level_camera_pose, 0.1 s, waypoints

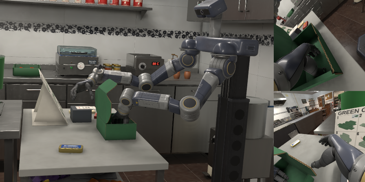R -271 378 2073, 23 61 -76, -91 -14 -38, 84, tips 15 -3 125, 21 96 126, 4 96 125, -13 97 122, -28 97 106. L -47 527 1920, -1 100 0, 28 0 -96, 59, tips 16 -10 124, 20 -85 125, 5 -83 125, -12 -84 122, -27 -86 109. Base. Camera 544, 1 16 99, 100 -5 0
R432595768523561424409486462084t500500500i500500500m500500500r500500500l500500500 L488632730499600500528500404059t500500500i500500500m500500500r500500500l500500500 B500500500

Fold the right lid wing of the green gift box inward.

R432595769523561424409486462085 L489635730501600498528498404063t498500500i500499501m499496502r500499499
